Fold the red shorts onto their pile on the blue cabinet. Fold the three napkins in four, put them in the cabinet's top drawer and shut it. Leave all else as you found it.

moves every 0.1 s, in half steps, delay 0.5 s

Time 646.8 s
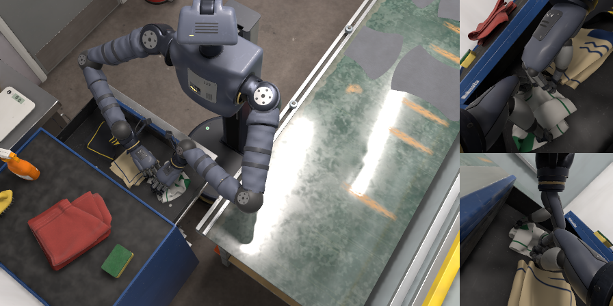C568 R418882390520595477562469428000t514548623i522553626m504550624r487547621l473549609e355830486 L429883381499600499582501558096t515517620i521388621m503388622r488393621l472396602e507816341

L515462486500498500500t500497501i499500500m500501501r500501501l500504502e520470490
L516464484499496502500t500496502i500502501r500504503e522472493
L516466484497496503500t500491503i500504502m500503501r500506504l499503502
L519466483497496503500t500496502m500505503r500504502l499501501
L521468484499496502500t500496502i500506503m500507503r500506502l499501501
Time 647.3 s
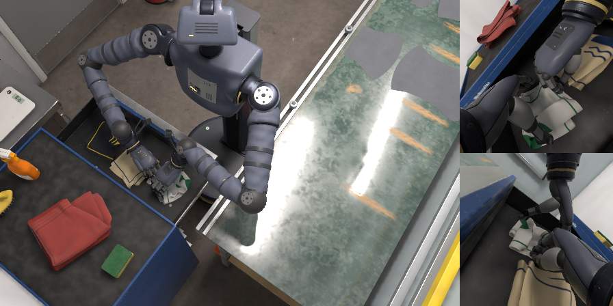C568 R418882390520595477562469428000t514548623i522553626m504550624r487547621l473549609e355830486 L431875379500600500582500558096t515520619i521387619m504386621r488386617l472390598e510812339

L522470485499496502500t500499501r500506501l500502501
L522474486497496501500t500497501i500504502m500505501r500505501l500503502
L517480489497496501500t500496501i500503501m500504500r500505500
L512486491t500496501i500502501m500506500l500501500
L506494494t500496501i500502501m500504500
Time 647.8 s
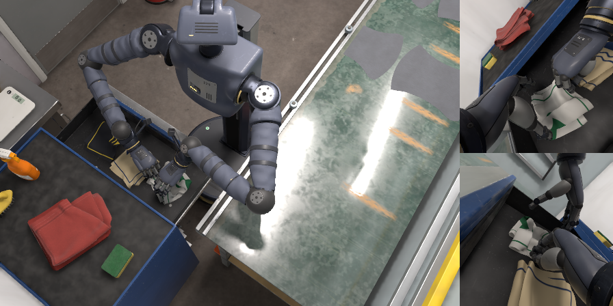C568 R418882390520595477562469428000t514548623i522553626m504550624r487547621l473549609e355829486 L435865375498600499580502560096t515513622i521390622m504389623r488391621l472397603e517805337

L503498497499500502500i500504501
hold
L500500500500500500500
hold
hold
